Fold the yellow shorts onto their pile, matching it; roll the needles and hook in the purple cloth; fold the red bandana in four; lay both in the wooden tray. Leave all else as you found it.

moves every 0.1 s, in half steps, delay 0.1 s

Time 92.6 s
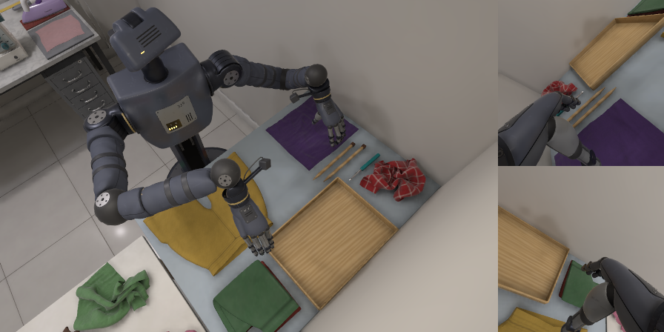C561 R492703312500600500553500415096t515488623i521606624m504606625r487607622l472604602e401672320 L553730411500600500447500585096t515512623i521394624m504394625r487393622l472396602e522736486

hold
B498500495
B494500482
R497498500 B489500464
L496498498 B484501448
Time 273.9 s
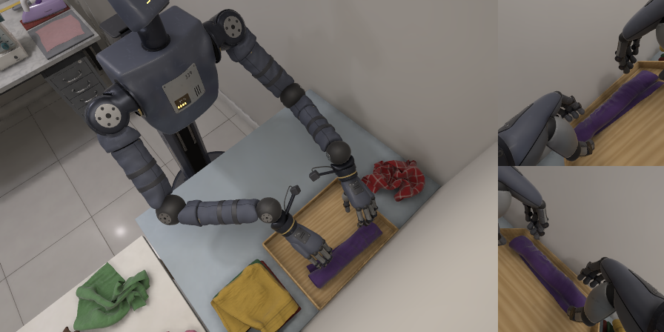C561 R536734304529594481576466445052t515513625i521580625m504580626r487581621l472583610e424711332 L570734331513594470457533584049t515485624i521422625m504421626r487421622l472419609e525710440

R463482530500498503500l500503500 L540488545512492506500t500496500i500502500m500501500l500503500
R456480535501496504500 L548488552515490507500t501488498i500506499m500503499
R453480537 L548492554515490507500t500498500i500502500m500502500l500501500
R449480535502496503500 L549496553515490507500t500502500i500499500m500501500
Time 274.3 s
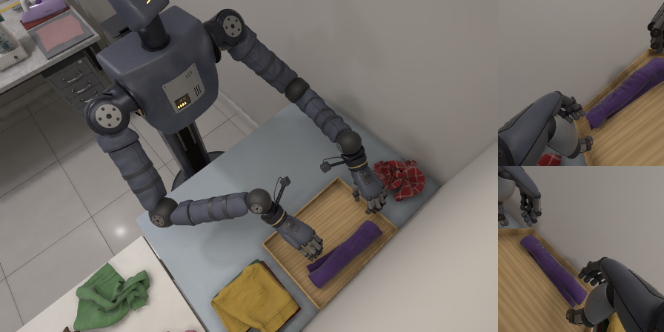C561 R528730310527595482578468447060t515509625i521584625m504584626r487584621l472587610e418713330 L578732341511597480451523584035t516476624i521428625m504426625r487425622l472422609e530707443

R449478535504496505500 L549500553513490508500t499505501i500497500
R445476533502494506500 L548506554512488506500
R443474534502494506500 L546510553511486504500
R441476534504494505500e459498485 L545516551509486506500
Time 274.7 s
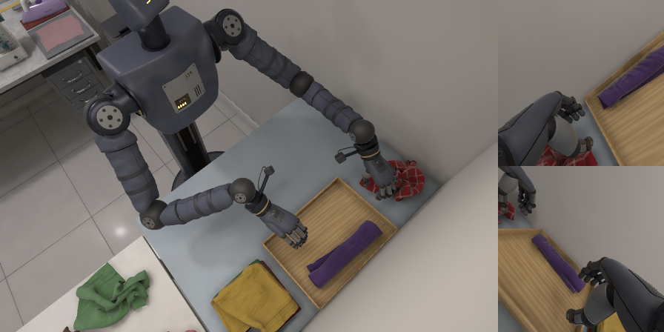C561 R516725318525596484581470449060t515509625i521584625m504584626r487584621l472587610e410715329 L588733353507599489443513581040t515480624i521425625m504426625r487425622l472423609e534703447

R441476531504494505500 L543518548509488506500
R453482524502494503500 L533516538506492505500
R472488516502496503500 L519510523505494504500
R488496507 L510506510
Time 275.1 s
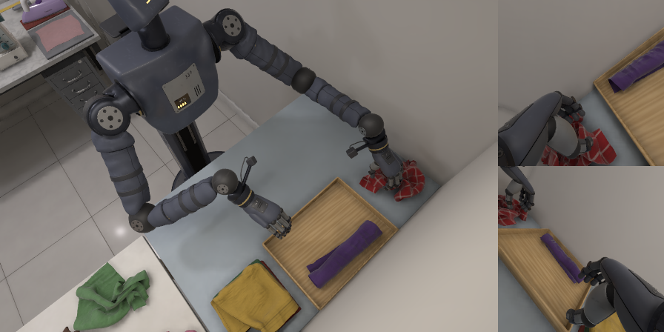C561 R505721324523596487583473452060t515509625i521584625m504584626r487584621l472587610e402715327 L596736363503600495436506577040t515481624i521425625m504426625r487425622l472423609e536701449

R496498501 L504502502
L500502500
hold
Lt500497500i500503501m500503500r500503500l500503500
L499500498500502500500t500496499i500501500m500501499
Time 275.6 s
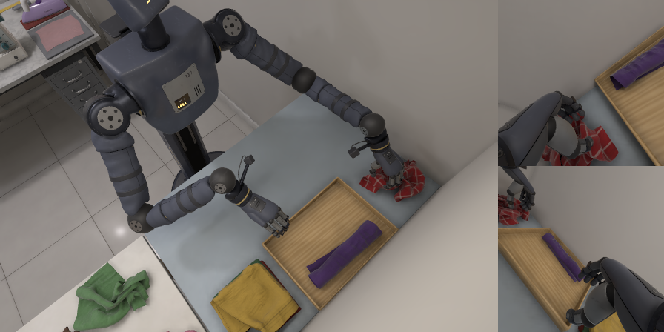C561 R504720324522597487584474452060t515509625i521584625m504584626r487584621l472587610e401715326 L597737364503600496436505576040t515480624i521425625m504426625r487425622l472423609e536701450

L498500497500506500500t501488498i500504499m500503499
L496500495500514500500t500498500i500502500m500501500
L497502492500518500500t500494499i500504500m500502500
L497506490501522502500t499505501i500500501m500500501
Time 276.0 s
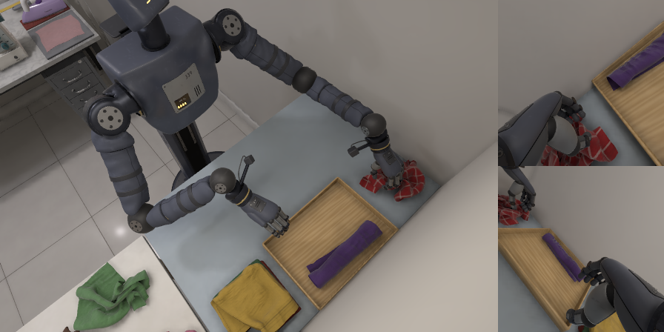C561 R504720324522597487584474452060t515509625i521584625m504584626r487584621l472587610e401715326 L597737363503600496441505581029t515473624i521429625m504429625r487428622l472426609e536701449

L494510489501524502500
L494512489502524499500t500505501
L496514491502522499500
L496514491501522502500
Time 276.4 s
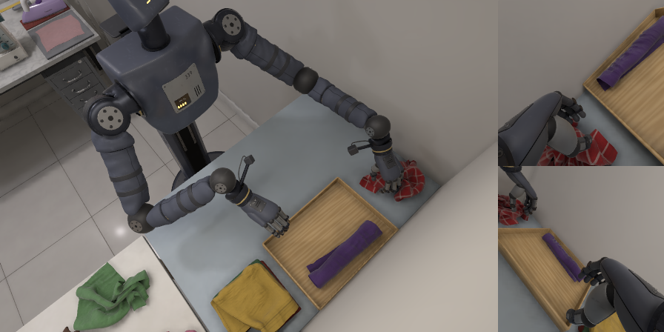C561 R504720324522597487584474452060t515509625i521584625m504584626r487584621l472587610e401715326 L596739361502600497456503590033t515477624i521429626m504429626r487428622l472426609e537699447

L496518491501524502500
L494524489501524502500
L496526488501522502500
L496534491500518500500
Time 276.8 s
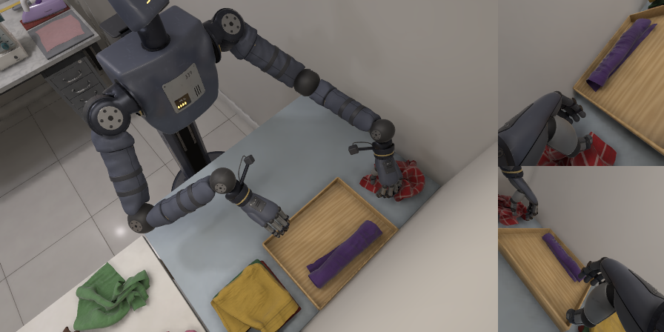C561 R504720324522597487584474452060t515509625i521584625m504584626r487584621l472587610e402715326 L595744358500600498472502596033t515477624i521429626m504429626r487428622l472426609e537697443

L497540492502514499500
L496538495500510500500
L498528497500506500500
hold
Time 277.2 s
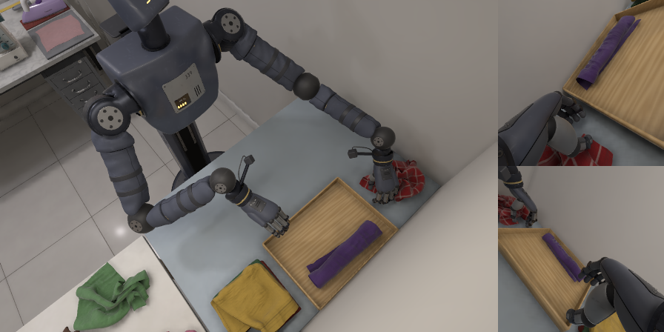C561 R504720324522597487584474452060t515509625i521584625m504584626r487584621l472587610e401715326 L594751357500600498481502598033t515477624i521429626m504429626r487428622l472426609e536696437

hold
L500500500
hold
L500500500
